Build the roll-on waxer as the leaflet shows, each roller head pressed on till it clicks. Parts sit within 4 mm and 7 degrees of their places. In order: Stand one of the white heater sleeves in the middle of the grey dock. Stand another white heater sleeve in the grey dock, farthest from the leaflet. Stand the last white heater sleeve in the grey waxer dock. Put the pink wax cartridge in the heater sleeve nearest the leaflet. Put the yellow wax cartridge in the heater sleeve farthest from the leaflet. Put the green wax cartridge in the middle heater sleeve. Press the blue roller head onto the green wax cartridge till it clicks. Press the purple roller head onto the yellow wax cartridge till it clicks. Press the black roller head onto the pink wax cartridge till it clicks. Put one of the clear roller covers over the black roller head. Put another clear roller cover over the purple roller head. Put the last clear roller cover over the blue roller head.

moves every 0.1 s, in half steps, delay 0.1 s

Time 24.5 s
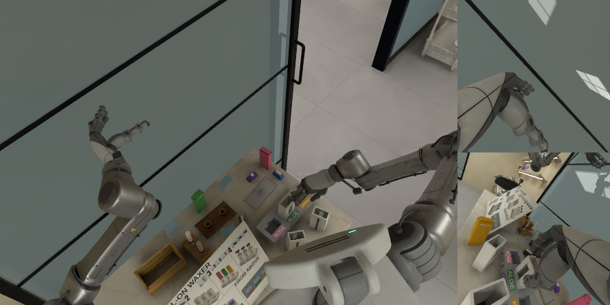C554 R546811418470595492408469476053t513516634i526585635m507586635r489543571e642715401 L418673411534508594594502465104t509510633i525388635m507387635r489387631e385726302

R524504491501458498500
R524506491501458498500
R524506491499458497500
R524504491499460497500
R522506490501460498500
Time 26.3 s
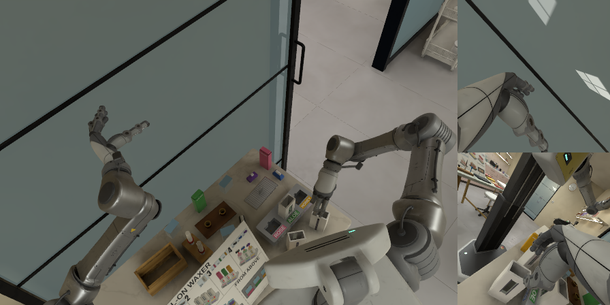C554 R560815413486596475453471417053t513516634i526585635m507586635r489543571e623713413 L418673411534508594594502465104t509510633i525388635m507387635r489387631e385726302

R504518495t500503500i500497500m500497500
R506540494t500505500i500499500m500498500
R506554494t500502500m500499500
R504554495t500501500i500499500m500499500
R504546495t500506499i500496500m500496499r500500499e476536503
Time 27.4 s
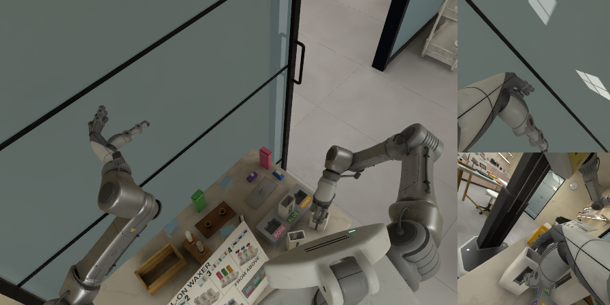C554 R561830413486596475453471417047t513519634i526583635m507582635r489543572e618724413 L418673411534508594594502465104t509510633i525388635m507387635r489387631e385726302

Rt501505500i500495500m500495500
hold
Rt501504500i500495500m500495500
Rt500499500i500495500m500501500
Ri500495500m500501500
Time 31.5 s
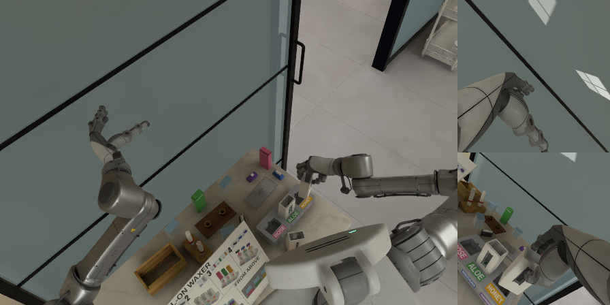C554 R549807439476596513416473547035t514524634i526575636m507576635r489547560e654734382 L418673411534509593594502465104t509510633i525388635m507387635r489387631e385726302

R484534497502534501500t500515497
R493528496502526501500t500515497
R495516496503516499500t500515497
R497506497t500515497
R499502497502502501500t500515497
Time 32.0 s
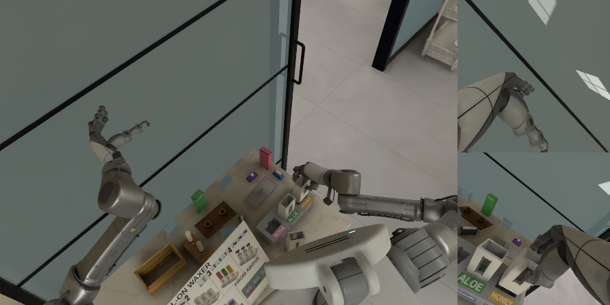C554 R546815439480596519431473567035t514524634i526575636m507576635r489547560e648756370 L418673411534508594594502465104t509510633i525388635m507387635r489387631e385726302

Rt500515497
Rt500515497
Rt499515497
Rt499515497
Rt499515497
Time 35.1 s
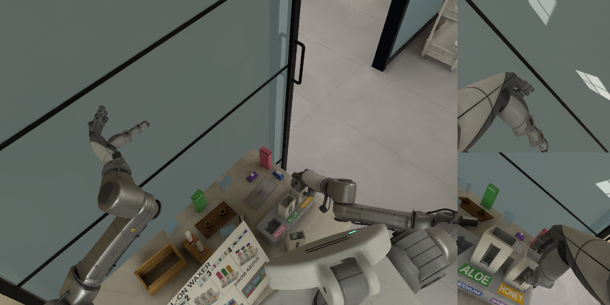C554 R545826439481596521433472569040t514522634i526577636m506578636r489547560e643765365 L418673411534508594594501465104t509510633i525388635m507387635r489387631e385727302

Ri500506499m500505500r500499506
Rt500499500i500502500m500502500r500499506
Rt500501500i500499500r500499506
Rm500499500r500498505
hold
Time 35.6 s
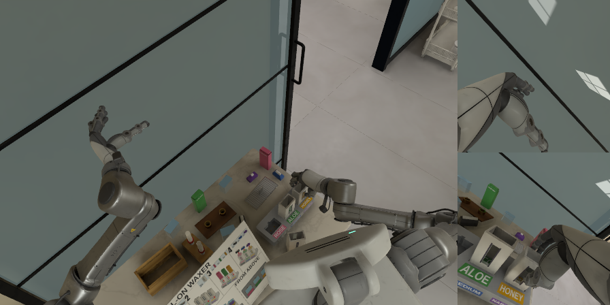C554 R545827439481596521433472569047t513519634i526582636m506583636r489545568e643766365 L418673411534508594594501465104t509510633i525388635m507387635r489387631e385727302

Rr500499502
hold
R501492498t500499500i500501500m500501500
R501466498t499497500i500504500m500504500
R501440498500498500500
R499442491500486500500
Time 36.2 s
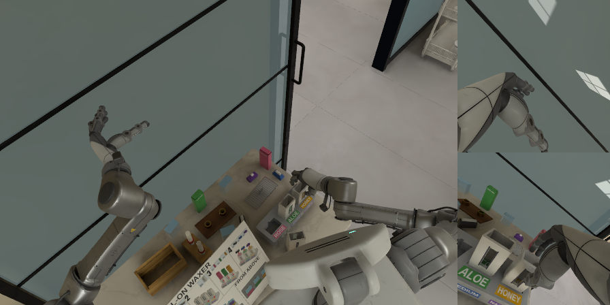C554 R545822440481596521433472568050t513518634i526584636m506584636r489543571e644764366 L418673411534508594594501465104t509510633i525388635m507387635r489387631e385727302

R498460485500474500500
R498476480500466500500
R497486476500462500500
R498492474500460500500
R496496472497460501500
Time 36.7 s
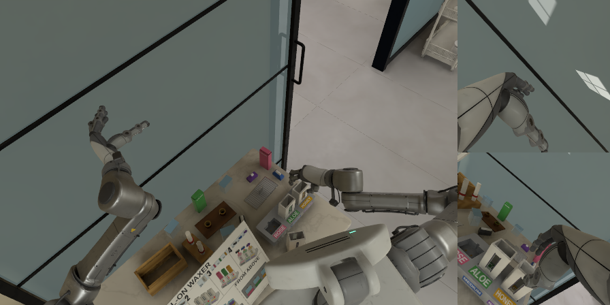C554 R544814435476596516417472549053t513517634i526586636m506586636r489543571e650748375 L418673411534508594594502465104t509510633i525388635m507387635r489387631e385727302

R496496472497460501500
R496496474500460500500
R496496474500460500500
R496498472497460501500
R496498472497460501500
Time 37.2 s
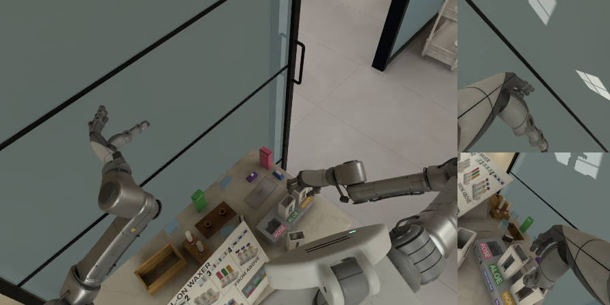C554 R542814428472596506406471517053t513517634i526586636m506586636r489543571e649730390 L418673411534508594594502465104t509510633i525388635m507387635r489387631e385727302

R496498474498460499500
R494498473498460499500
R494498473498460499500
R494498471500458500500
R496498472500458500500
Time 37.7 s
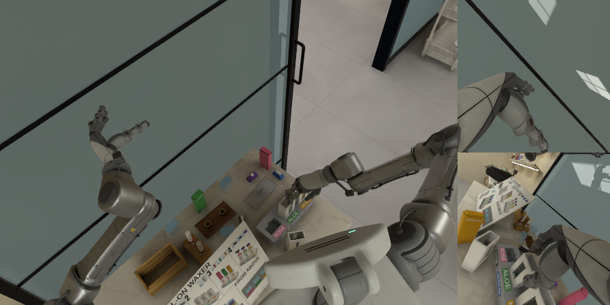C554 R541814421471596496406471483053t513517634i526586636m506586636r489543571e638715404 L418673411534508594594501465104t509510633i525388635m507387635r489387631e385726302

R494500471499458497500
R494500473499460497500
R492500472498460499500
R492500472498460499500
R492500472500460500500
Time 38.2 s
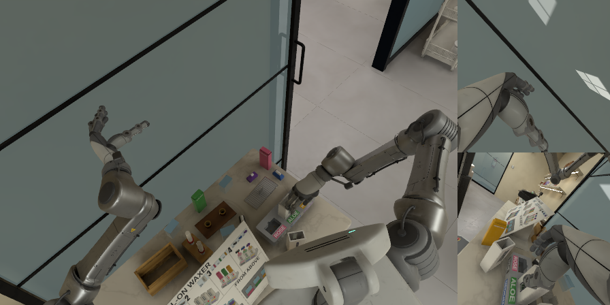C554 R539814414475596486418471451053t513517634i526586636m506586636r489543571e625709413 L418673411534508594594501465104t509510633i525388635m507387635r489387631e385726302

R492498470500458500500
R494500471498458499500
R494500473499460497500
R492500472501460498500
R492498472500460500500e447508515
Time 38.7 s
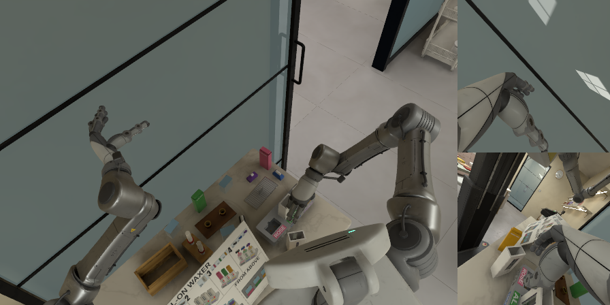C554 R538814407482596478440471425053t513517634i526586636m506586636r489543571e612708418 L418673411534509594594501465104t509510633i525388635m507387635r489387631e385726302

R492500470498460499500e453518510
R494500471498462499500
R494500473500462500500
R492500472500460500500
R492500472501460498500e448514507
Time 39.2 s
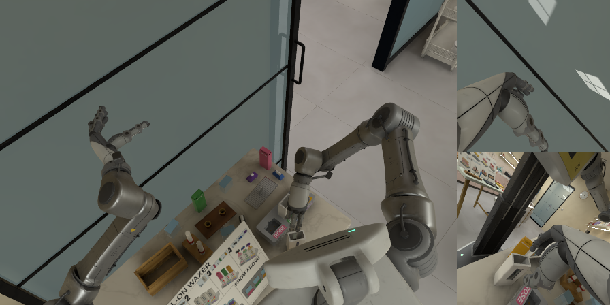C554 R536814400490596473471471409053t513517634i526586636m506586636r489543571e600709421 L418673411534508594594502465104t509510633i525388635m507387635r489387631e385726302

R492500470501462498500e450518505
R494500473500462500500
R494498473500462500500
R494498477498468499500
R496500480498476499500
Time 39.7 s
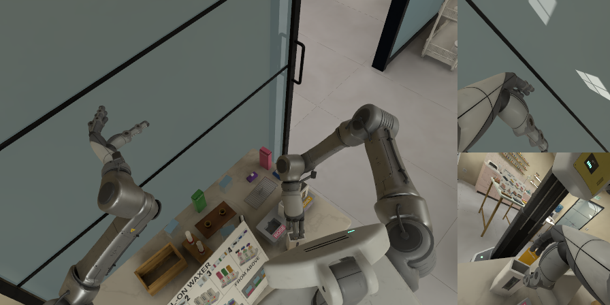C554 R534815393500596471504471404053t513517634i526586636m506586636r489543571e587711423 L418673411534508594594501465104t509510633i525388635m507387635r489387631e385726302

R498500487500486500500
R500498494501492498500
hold
hold
hold
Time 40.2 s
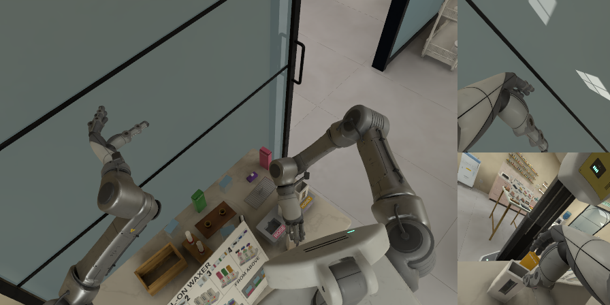C554 R534815391504596471513470405053t513517634i526586636m506586636r489543571e581711423 L418673411534508594594501465104t509510633i525388635m507387635r489387631e385726302

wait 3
R507520498t500502500i500499500m500499500
R513542498t501506499i500497499m500497499r500500499
R513554498t500502500i500498500m500498500r500500501
R509554499501498503500t500503500i500498500m500498500r499500500
R504546499t500499500r500500501e500552487
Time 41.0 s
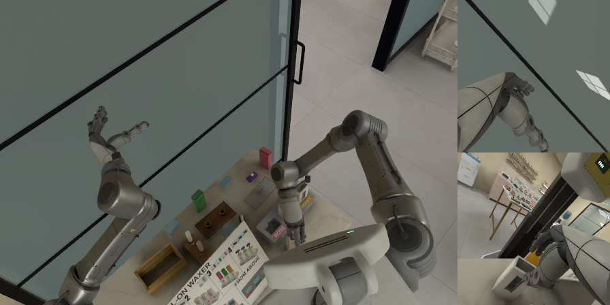C554 R536822390504595470513470405047t514520634i526583635m506584635r489543571e580717422 L418673411534508594594501465104t509510633i525388635m507387635r489387631e385726302

R503534499t500499500e504544489
R503518497
R503506497
hold
hold
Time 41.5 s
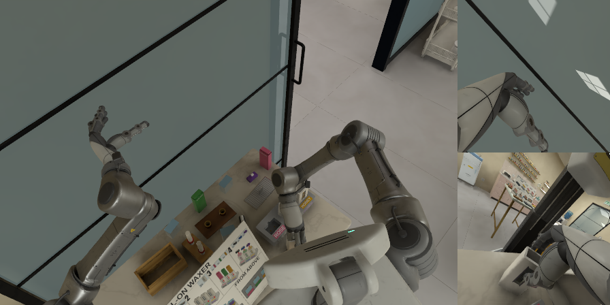C554 R536830390504596471514471405047t513519634i526583636m506583635r489543572e581725420 L418673411534508594594501465104t509510633i525388635m507387635r489387631e385726302

hold
Rt500502500i500498500m500498500
Rt501505500i500495500m500495500
Ri500495500m500495500
Rt501504500i500494500m500495500
Rt500499500i500494500m500499500
Rt500501500i500499500m500499500
Rt501507499i500498499m500497499r500500499
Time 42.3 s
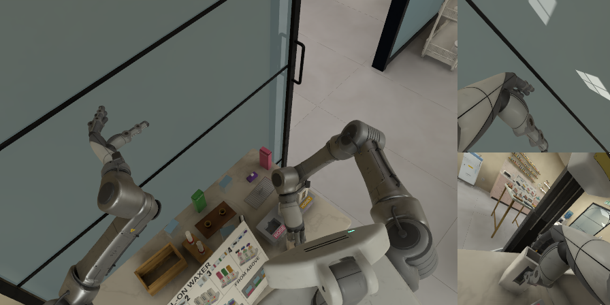C554 R536830390504596471514471405039t514522634i526576636m506578636r489543572e581725420 L418673411534508594594501465104t509510633i525388635m507387635r489387631e385726302

Rt501513498i499497499m500495499r500500497
Rt501511498i499496499
Rt501511498i499494499m500495499r500500497
Rt501511498i499493499m500494498r500500497
Rt501511498r500500497
Rt501511498r500500497
R501494498t501512498r500500497
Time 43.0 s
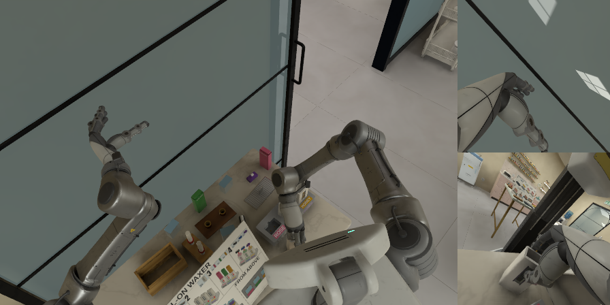C554 R536830390504596471514471405036t514524634i526576636m506576635r489543566e581725420 L418673411534508594594501465104t509510633i525388635m507387635r489387631e385726302

R501476498500506500500t501513498r500501497
R503458499500512500500t501513497r500501497
R504458499500524500500t501513497
R504466499500534500500t501514497i499493498m500494498r500501498
R504472499500540500500t501515497i499492498
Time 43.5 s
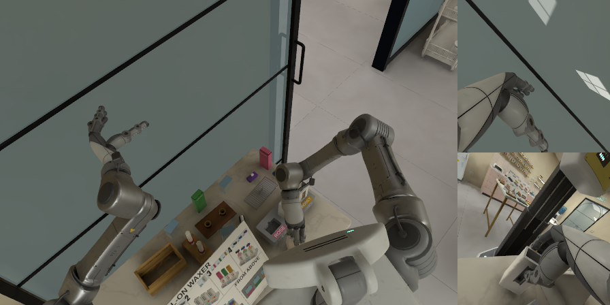C554 R536823391500596471502471404035t514524634i526576636m506576635r489545562e586720421 L417673411534508594594501465104t509510633i525388635m507387635r489387631e385726302

R503474499500540500500t501515497r500501499
R502476501499540502500t501515497r499502499
R502476501499540502500t501515497
R500474500499540502500t501515497
R498474499500540500500t501515497
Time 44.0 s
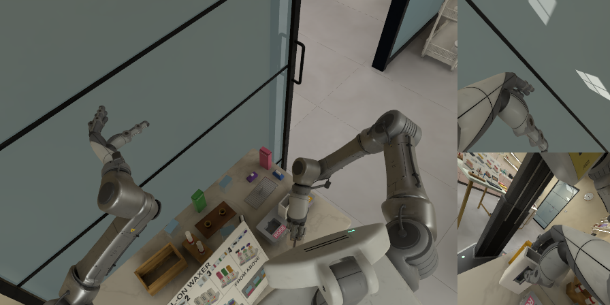C554 R535817391490596473468471410035t514524634i526575635m506576635r488547560e603716420 L418673411534508594594501465104t509510633i525388635m507387635r489387631e385726302

R497476501500540500500t501515497
R497476503499540502500t501515497
R497478503499540502500t501515497
R494478505499540502500t501515497
R492480506499540502500t501515497
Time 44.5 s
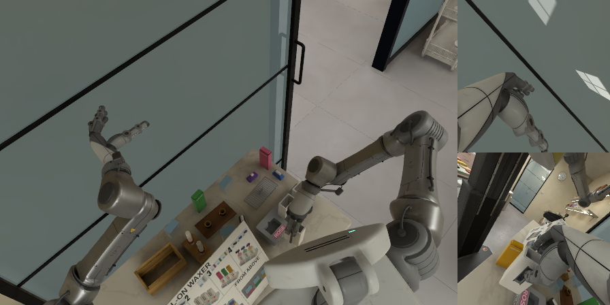C554 R534811393481596478437471428035t514524634i526575635m506576635r488547560e618713415 L418673411534508593594501465104t509510633i525388635m507387635r489387631e385726302

R489482509502540501500t500515497
R487486508502540501500t500515497
R486490510502540501500t500515497
R484492512499540502500t500515497
R484494512501540503500t500515497
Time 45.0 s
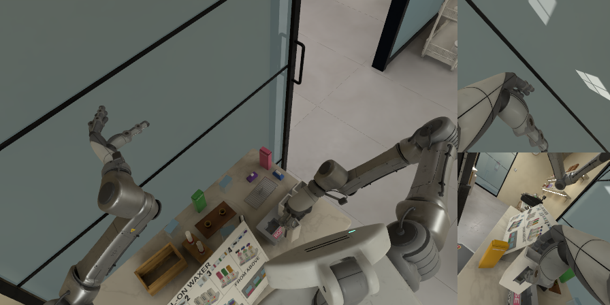C554 R530807396475596487415472455035t514524634i526575635m506576635r488547560e630714410 L418673411534508594594501465104t509510633i525388635m507387635r489387631e385726302

R484498510502542501500t500515497
R484502510502542501500t500515497
R482504509501540503500t500515497
R482506509501540503500t500515497
R482506509502540501500t500515497m501494499
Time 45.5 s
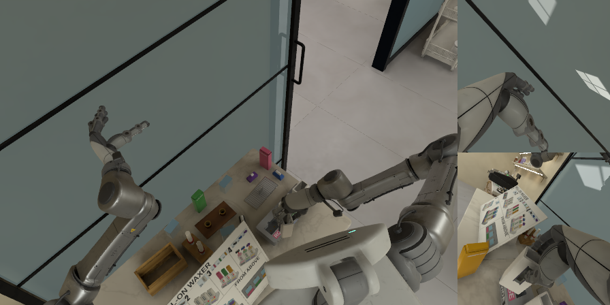C554 R526808400472596497405471489035t514524634i526575635m506576635r488547560e638723402 L418673411534508593594501465104t509510633i525388635m507387635r489387631e385726302

R484508512502540501500t500515497
R482508509502540501500t500515497
R482508509502540501500t500515496
R482508509502540501500t500515496
R482510509502540501500t500515496
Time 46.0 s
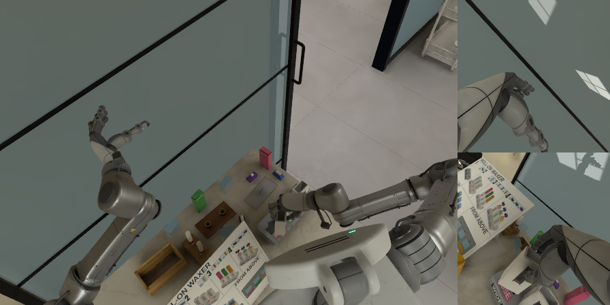C554 R522810404473596507407472523035t514524634i526575635m507576636r488547560e642738392 L418673411534508594594501465104t509510633i525388635m507387635r489387631e385726302

R482512509502540501500t500515497
R482512509502542501500t500515497
R482512509502542501500t500515497
R483510507504540501500t500515497
R486508506504534501500t500515497
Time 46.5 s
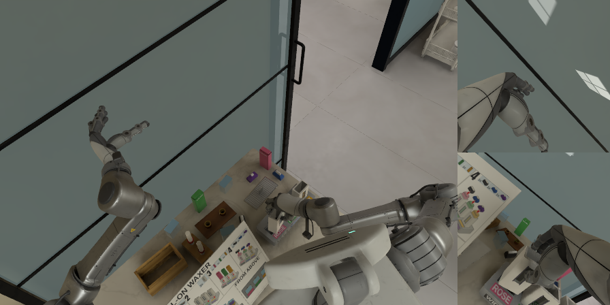C554 R518814407477596516422472555035t514524634i526575635m507576636r488547560e637756383 L418673411534508594594501465104t509510633i525388635m507387635r489387631e385726302

R489508503502526501500t500515497
R491504501500516500500t501515497
R494502500t501515497
R498498499503502499500t501515497
Rt501515497
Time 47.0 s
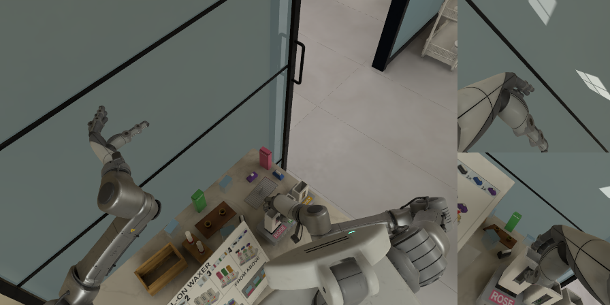C554 R516816409480596520432472567035t514524634i526575635m507576636r488547560e631766378 L418673411534508594594501465104t509510633i525388635m507387635r489387631e385726302

Rt501515497
Rt501515497
Rt501515497
Rt501515497
Rt501515497
Rt501515497
Rt501515497
Rt501515497
Rt501515497
R501500498t501515497
R501512498500502500500t501515497
R501524498500504500500t501515497e491510495
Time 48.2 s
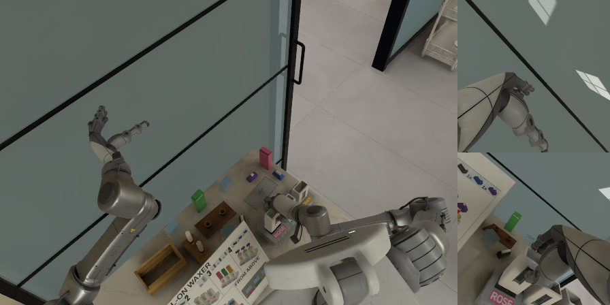C554 R516816409481596521432471567035t514524634i526575635m507576636r488547560e631766378 L418673411534508594594501465104t509510633i525388635m507387635r489387631e385726302

R503526499t501515497
R503522499t501515497
R503524499t501515497
R501526498t501515497
R501524498t501515497
